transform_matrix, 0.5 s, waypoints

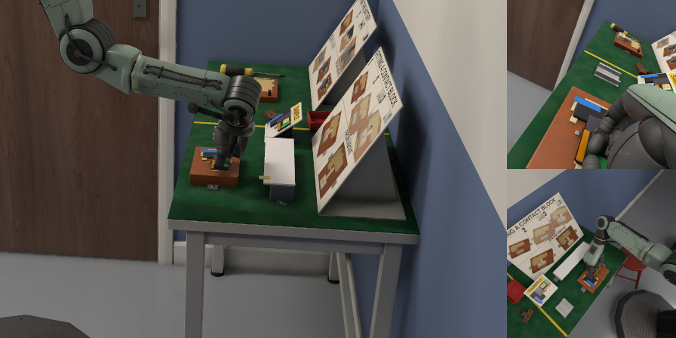R 514 -101 36, -16 8 -98, 40 92 0, 0, tips 22 43 128, 25 66 130, 8 53 88, -13 48 78. Base. Camera 30 -1814 861, 29 86 -42, 96 -29 5
matrix: -0.901 0.403 -0.162 0.514 0.396 0.915 0.076 -0.101 0.179 0.004 -0.984 0.036; gripper: 0.000; thumb: 0.022 0.043 0.128; index: 0.025 0.066 0.130; middle: 0.008 0.053 0.088; ring: -0.013 0.048 0.078
base: 0.000 0.000 0.000

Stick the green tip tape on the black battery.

matrix: -0.870 0.401 -0.287 0.513 0.392 0.915 0.092 -0.102 0.300 -0.033 -0.953 0.031; index: 0.025 0.067 0.130
